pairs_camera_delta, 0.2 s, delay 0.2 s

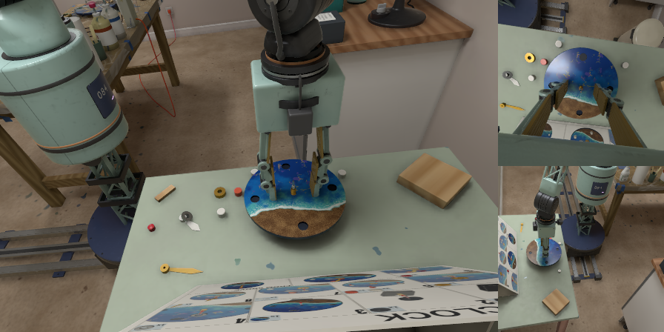R 86 37 552, 10 71 70, 99 -10 -5, 69. Camera 493, -11 -70 -70

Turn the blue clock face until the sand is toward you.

position x=+0 y=+1 z=+1 rotation rx=-1.0 ry=-7.3 rz=-7.2
